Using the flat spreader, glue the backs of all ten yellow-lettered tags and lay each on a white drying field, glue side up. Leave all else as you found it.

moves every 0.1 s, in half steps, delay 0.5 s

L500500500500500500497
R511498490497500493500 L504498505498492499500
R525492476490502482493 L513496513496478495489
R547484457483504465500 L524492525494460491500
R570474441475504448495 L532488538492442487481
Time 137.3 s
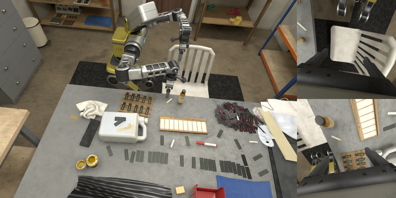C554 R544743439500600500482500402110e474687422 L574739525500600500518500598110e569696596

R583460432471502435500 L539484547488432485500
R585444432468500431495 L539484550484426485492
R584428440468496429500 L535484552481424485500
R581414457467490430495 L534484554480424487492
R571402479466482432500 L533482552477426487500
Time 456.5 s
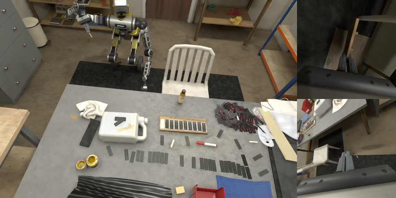C554 R384740588529570434408539500001e326746664 L509925556499564423499423436006e517838647

B568500503
B568501503
B567501503
B564500502
B560500502
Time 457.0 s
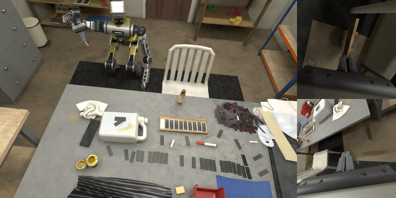C554 R381740561530570435408539499001e322746633 L506925529499564423500423436006e514838617

B554500502
B548500502
B541500501
B533500501
B523500501
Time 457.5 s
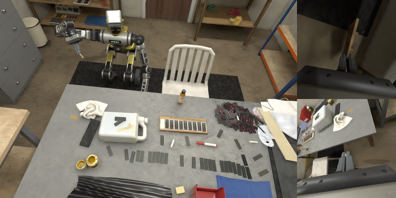C554 R378740520530570435408539498001e319746595 L503926490500564423500423436006e510838581

B514500501
B506500501
B507500501
B517500503
B530500506
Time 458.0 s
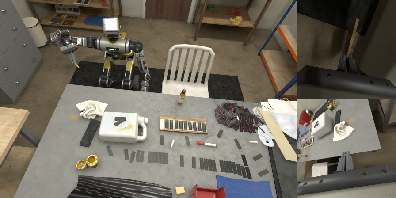C554 R376740495531570435408539498001e316746569 L502926465500564423501423436006e508838557

B542500509
B550501511
B557501512
B562501513
B565500513
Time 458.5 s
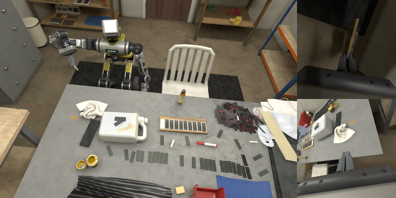C554 R376740488531570435408539497001e316746562 L502925459501564423501423436006e508838551

B564500513
B562501513
B558501513
B552501511
B543500509
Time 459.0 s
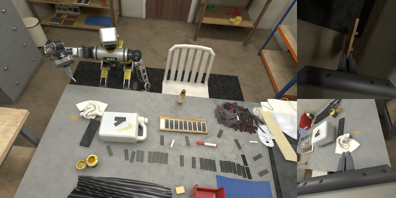C554 R378740461533570436408539494001e315746529 L505925437504564423503423436006e508838526

B533500507
B522500505
B511500502
hold
hold
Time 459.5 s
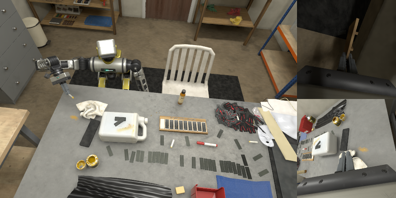C554 R383740422537570439408539489001e317746490 L511926404508564424507423436006e509838496

hold
hold
L506506508500498500500
L514512516502496500500
L515514520504494501500
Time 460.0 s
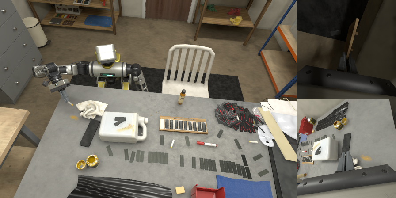C554 R385740411538570439409539488001e317746478 L513925395509564424508423436006e509838487

L516514517504494499500
L509512513502496499500
L502508507
L501506504500500500500
L500506502
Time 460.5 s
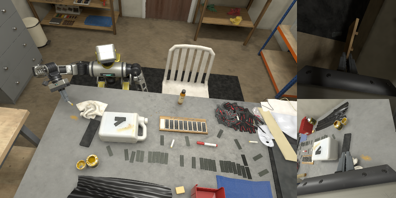C554 R385740411538570439409539488001e317746478 L514927397510565425509424436006e509839488

hold
L500504502
hold
hold
B498500500
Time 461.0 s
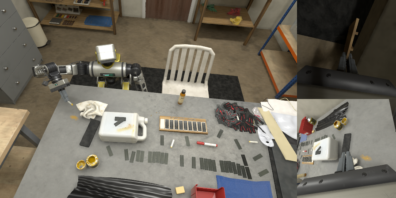C554 R385740411538570439409539488001e317746478 L516930400512567427510425434006e508839488

B491500498
B477500495
B461500492
B450500490
B446501489
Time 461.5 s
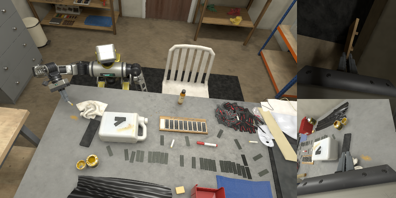C554 R385740411538570439409539488001e317746478 L516930400512566426510425434006e507839487

B449501489
B457501490
B470500493
B486500497
hold
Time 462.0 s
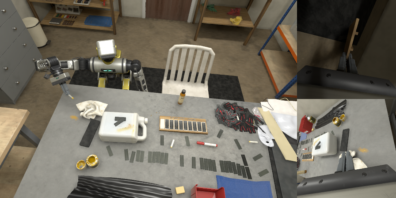C554 R383740424537570438408539489001e316746496 L514930411511566426509425434006e506839501

hold
hold
hold
hold
L500500500500500500500
